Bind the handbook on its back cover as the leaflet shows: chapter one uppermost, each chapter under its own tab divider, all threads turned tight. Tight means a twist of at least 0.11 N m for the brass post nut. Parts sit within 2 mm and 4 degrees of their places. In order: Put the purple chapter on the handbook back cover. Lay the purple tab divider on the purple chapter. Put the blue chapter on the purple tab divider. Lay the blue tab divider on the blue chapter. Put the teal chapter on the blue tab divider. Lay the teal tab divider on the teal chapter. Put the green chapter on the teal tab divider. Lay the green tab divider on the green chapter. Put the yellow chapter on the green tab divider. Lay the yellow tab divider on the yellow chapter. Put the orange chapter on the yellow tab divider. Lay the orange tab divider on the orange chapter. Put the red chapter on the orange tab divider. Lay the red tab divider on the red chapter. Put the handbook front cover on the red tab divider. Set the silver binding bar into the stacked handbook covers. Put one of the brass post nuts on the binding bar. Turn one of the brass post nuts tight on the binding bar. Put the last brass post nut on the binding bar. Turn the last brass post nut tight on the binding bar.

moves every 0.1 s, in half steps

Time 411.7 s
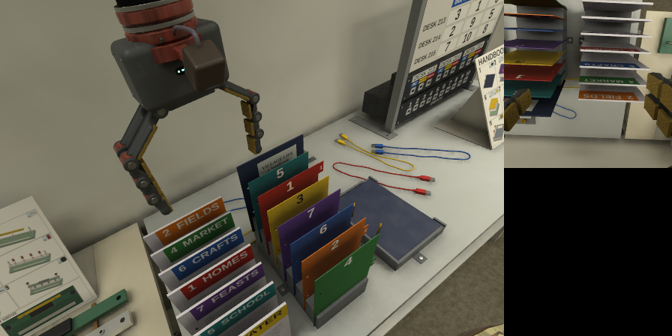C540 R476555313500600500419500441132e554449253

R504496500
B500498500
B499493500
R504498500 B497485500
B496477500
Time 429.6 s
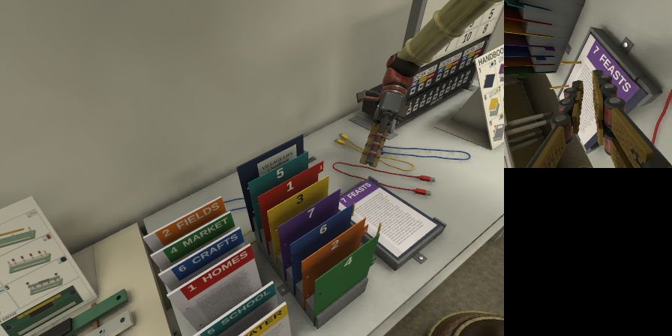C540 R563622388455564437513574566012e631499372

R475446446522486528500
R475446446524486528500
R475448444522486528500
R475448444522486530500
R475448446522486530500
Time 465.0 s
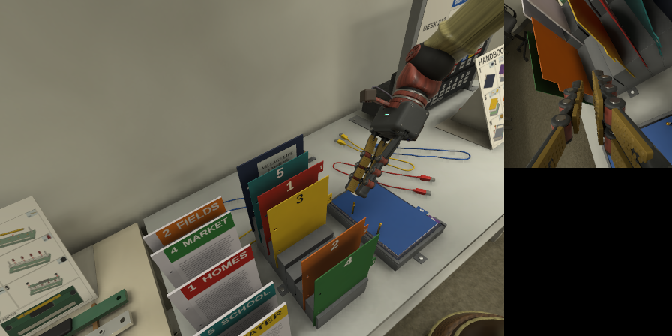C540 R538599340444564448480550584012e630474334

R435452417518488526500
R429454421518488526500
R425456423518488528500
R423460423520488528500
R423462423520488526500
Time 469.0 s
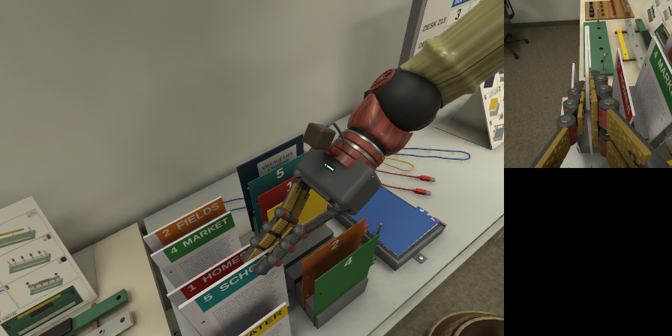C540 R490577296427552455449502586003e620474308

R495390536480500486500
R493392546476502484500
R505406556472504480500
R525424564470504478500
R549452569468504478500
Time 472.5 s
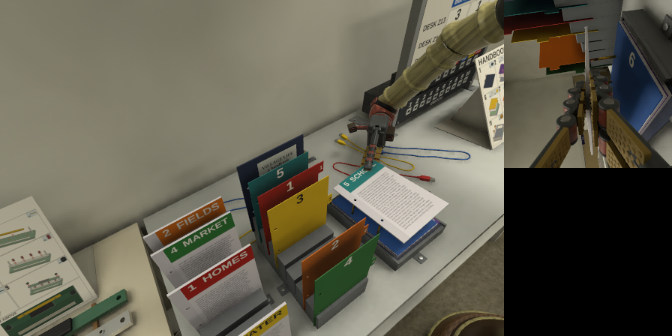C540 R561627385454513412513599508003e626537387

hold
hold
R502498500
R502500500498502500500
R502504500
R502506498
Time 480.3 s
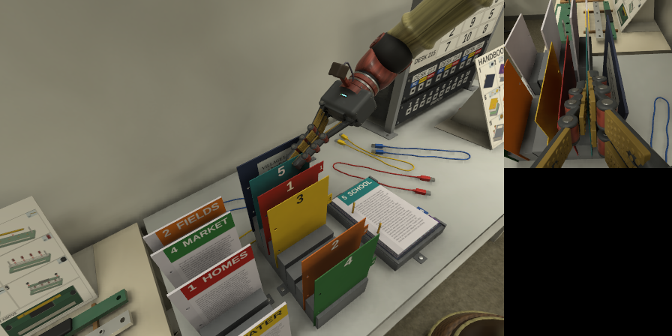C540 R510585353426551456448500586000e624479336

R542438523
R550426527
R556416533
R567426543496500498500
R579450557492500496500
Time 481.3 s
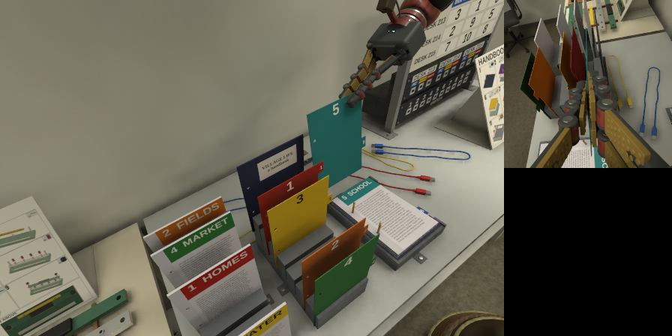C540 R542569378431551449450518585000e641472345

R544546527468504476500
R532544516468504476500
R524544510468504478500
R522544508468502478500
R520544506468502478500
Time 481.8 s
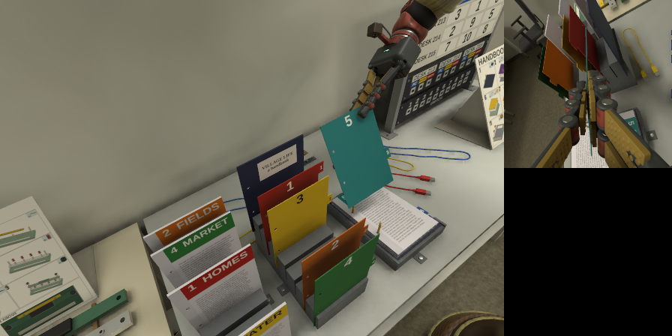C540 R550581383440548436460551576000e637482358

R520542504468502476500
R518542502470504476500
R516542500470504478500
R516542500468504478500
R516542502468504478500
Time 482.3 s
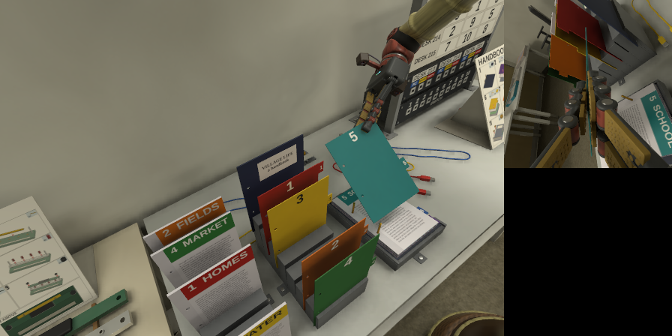C540 R554593384447540425474577559000e633495369

R516544502468504478500
R516544502468504478500
R516544500468504478500
R516546500470502478500
R516550500470502478500
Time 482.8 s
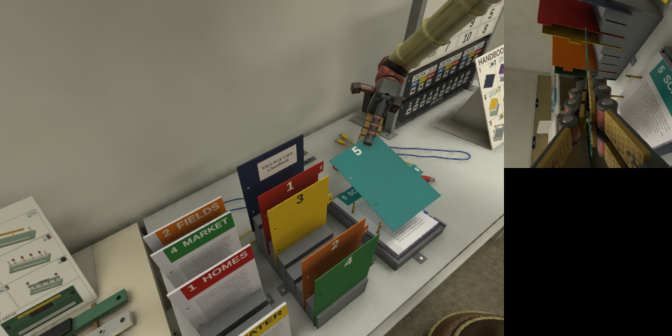C540 R558605384452527417493594535000e629510378

R514550500470504478500
R512548500472504480500
R510546500476504482500
R510546500480502486500
R508544500486502490500
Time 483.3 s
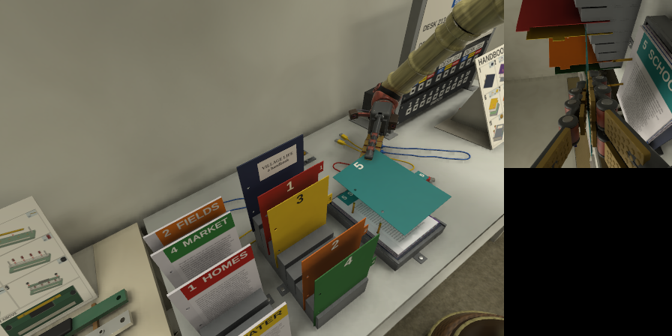C540 R560618385453515413510599512000e627527385

R506540500492502494500
R504534500496502496500
R504528498
R502518498
R502506498
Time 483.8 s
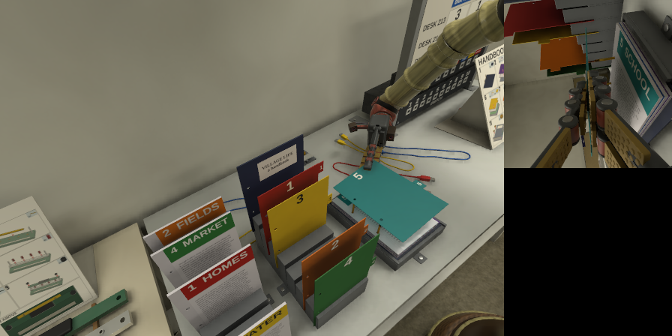C540 R561627385453513413513599508000e626536387

R502500498
hold
hold
R502498500
R502500500500498500500
R502504498
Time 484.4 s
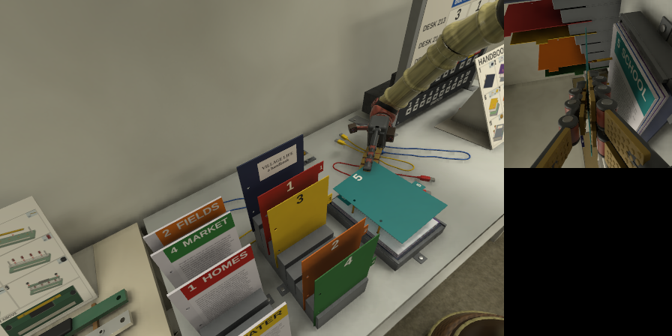C540 R561628385453513413513599508000e626537387

R502508498
R502512498
R502512500
R502512498
R502512498
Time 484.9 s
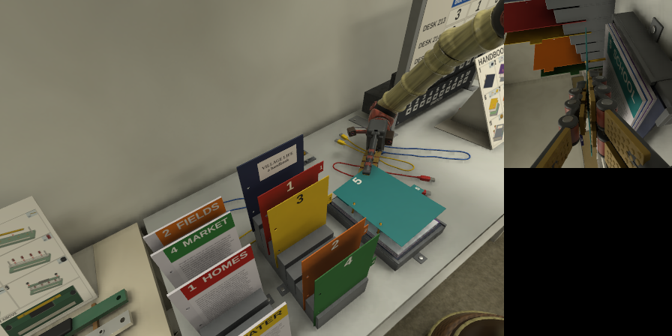C540 R561631385454513412513599508000e626540388

hold
R502500500
hold
hold
hold
R502506498
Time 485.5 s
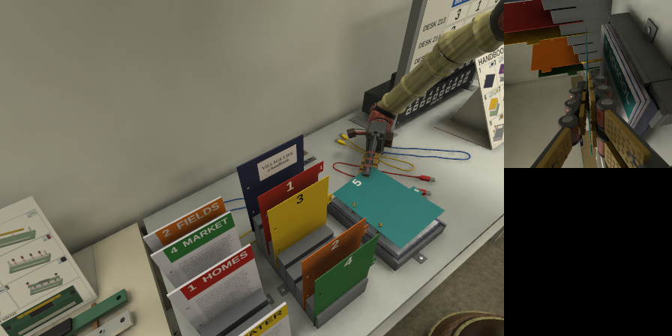C540 R561633385454513412513599508000e626541388

R502516498
R502520498
R502518500500500500510
R502510500500500500506
hold
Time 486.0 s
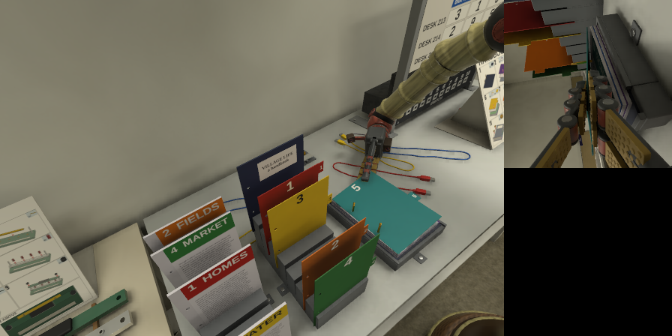C540 R561638385454513412513599508005e625546388

hold
hold
R502496498
R502496500502500500500
R506494508510500496500
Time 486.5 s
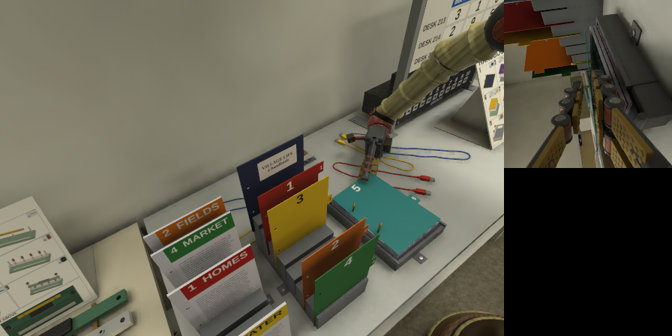C540 R561638385454514412513599509012e625546388

R512492518518500492500
R516490526528500486500
R518492530532500484500
R518490534536500481500
R520492534536500481500
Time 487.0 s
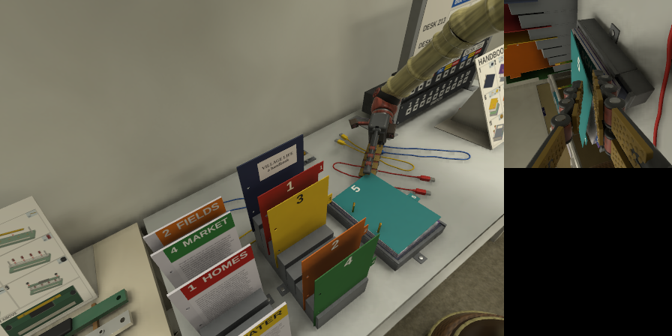C540 R564636393457541419526591532012e628531387

R518490534538500481500
R516486528536498483500
R502454514528496494500
R486422494522494504500
R470404472520492514500
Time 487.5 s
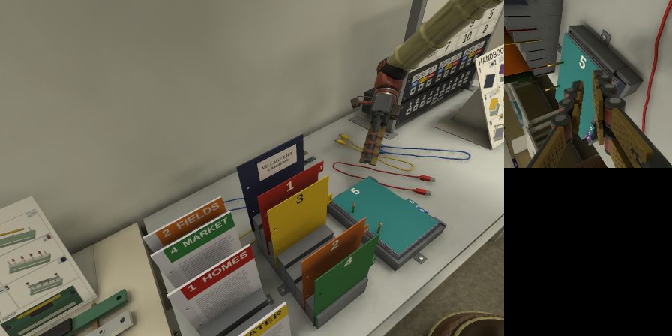C540 R564626396461562432530578554012e630511379

R457404455520490520500
R447412445518488524500
R443416441518488526500
R441420439518488526500
R441420437520488526500
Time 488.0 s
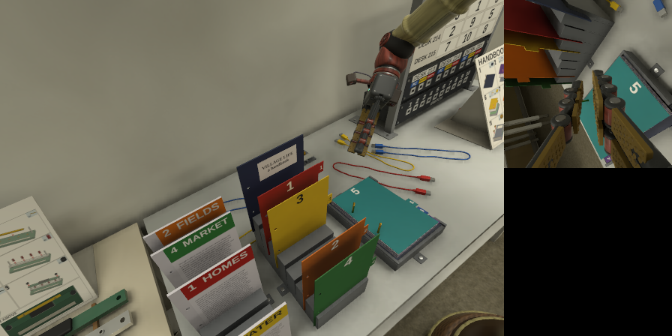C540 R550605382454565439508571570012e629491363

R441422437520488526500
R439424435520488526500
R439426435520488526500
R437426435520488526500
R435428437520488526500
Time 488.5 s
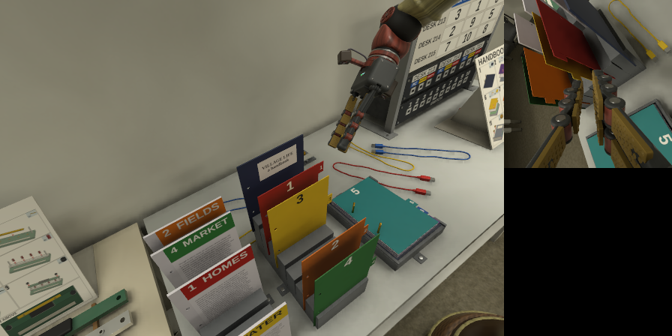C540 R534587365446565446486556582012e629477345

R431432437520488526500
R425438437520488528500
R421446437520488528500
R417456435518488526500
R415462435518488526500
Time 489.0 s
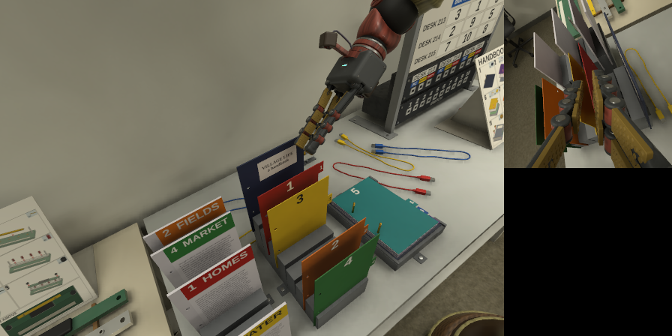C540 R513574349438561451466535587012e628471333

R411470435520488526500
R411476435520488526500
R409482435520490526500
R409488435518490526500
R409500437516490524500
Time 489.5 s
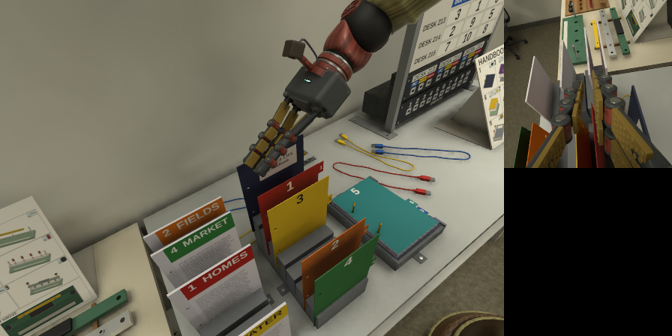C540 R489569332430555454452511587012e619474325

R413516439514492522500
R427538451510496516500
R445552463506498510500
R464556477
R474552482
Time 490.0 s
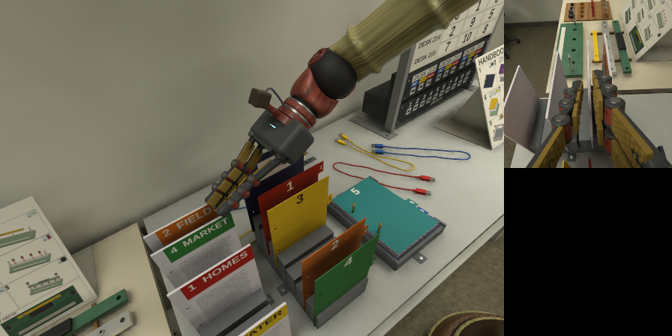C540 R473581322427552455448500585012e607484322

R482544488
R486536488
R490526490
R492520492
R498512496
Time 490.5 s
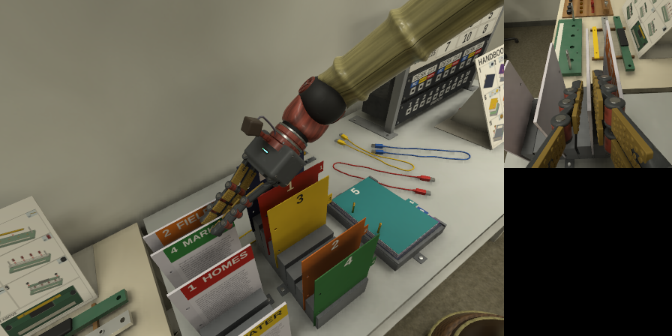C540 R469589319427551455448501586012e601491322

hold
hold
hold
hold
R502496500502500500488
hold
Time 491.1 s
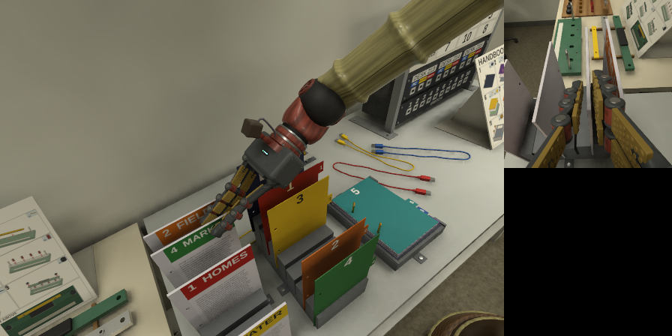C540 R469590320427552456448500586012e601492322

hold
hold
hold
hold
hold
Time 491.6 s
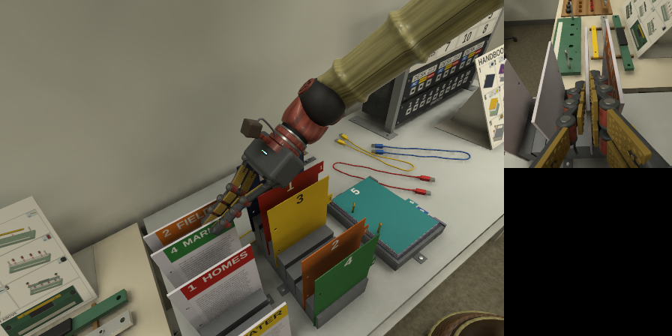C540 R469590320427552456448500586004e601491322

hold
hold
hold
R504492500
R508476502
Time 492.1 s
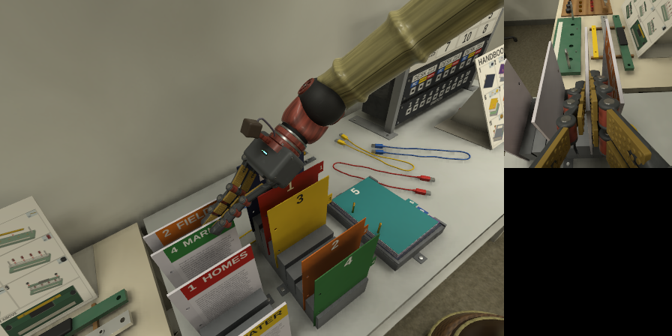C540 R469589320427552456448500586003e601491322

R512456504
R518432508
R522416510
R520398512496500500500
R518390512494500496500
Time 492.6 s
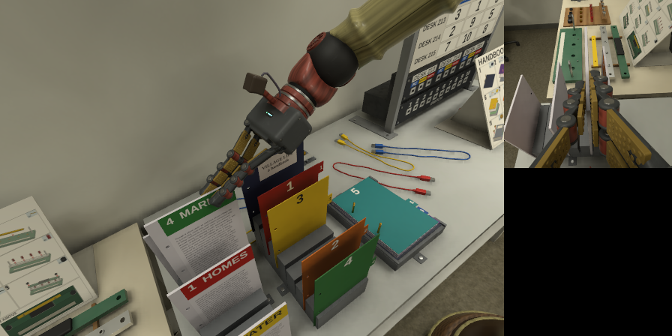C540 R473570322427551456449501586003e608482321

R512384514488500492500e520474504
R508384516480500486500
R512392524472502482500
R520402530470504478500
R541426541468504478500
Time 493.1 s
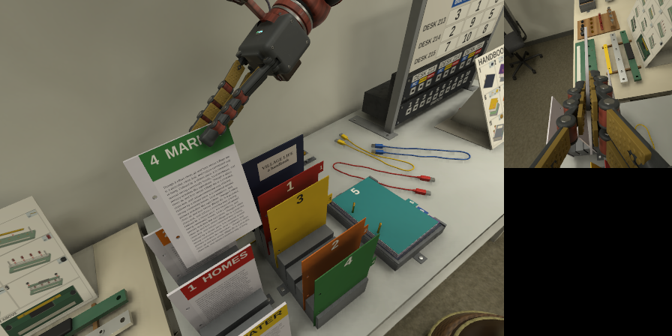C540 R476545328433552447452525584003e614475323

R561452549466502478500
R579484555466502478500
R589506557468502478500
R595524555468502478500
R597534553468502478500
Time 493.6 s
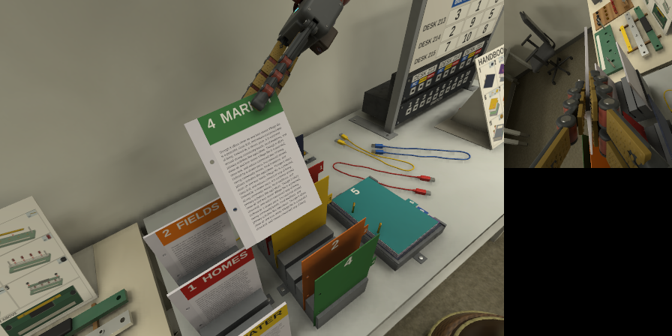C540 R497544342441547434462556574003e620473332

R597542551470502478500
R597544551472502478500
R595546549474502480500
R595550549474500480500
R593552549472500480500
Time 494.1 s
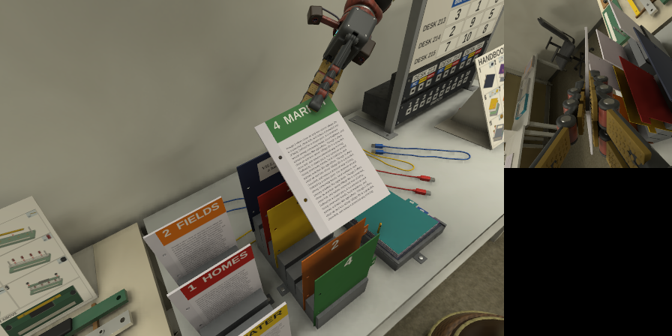C540 R520556354447540425475577558003e625476342

R591554549472502480500
R589558549472502480500
R589560549474502482500
R585564549474502482500
R579570547474502482500
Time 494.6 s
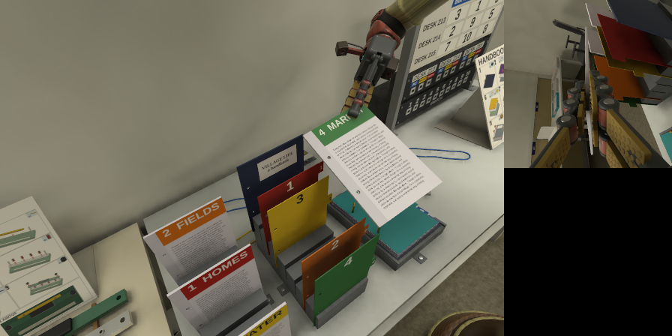C540 R541572367451530418490592539003e628485356

R571578545476500482500
R563586545478500484500
R553592541478502484500
R545598537478502486500
R538600533480502486500
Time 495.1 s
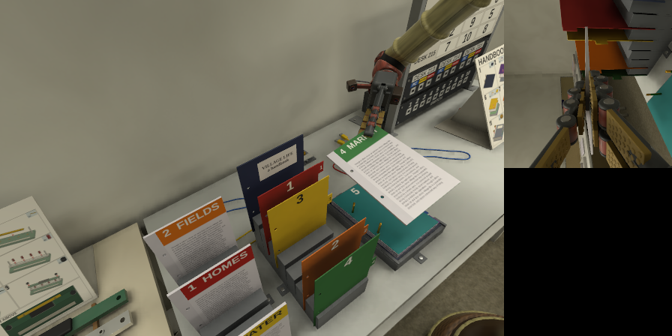C540 R555595378454520414503598520003e628504373

R534602532482502488500
R528594528486502490500
R522586522488502492500
R516570514492502492500
R512560508494502494500
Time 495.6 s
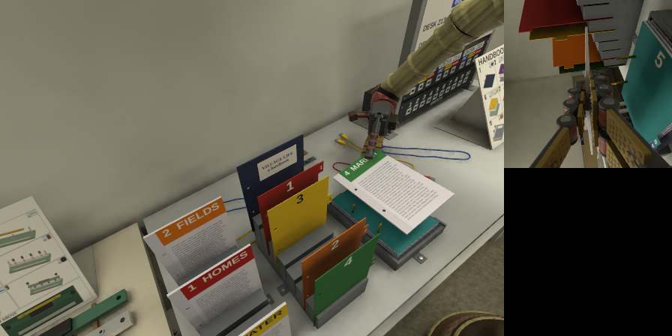C540 R560617384454513412511599509003e627527384

R508546506
R506538504498502498500
R504530502
R502524498
R502512498
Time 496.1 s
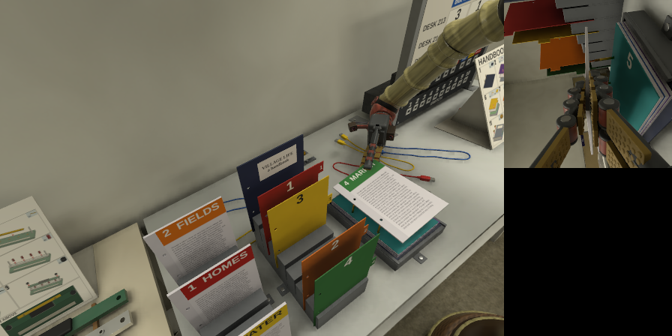C540 R561627385453513412513599508003e627536387

R502502498
hold
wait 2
R502498500
R502500500498498500500
R504504500
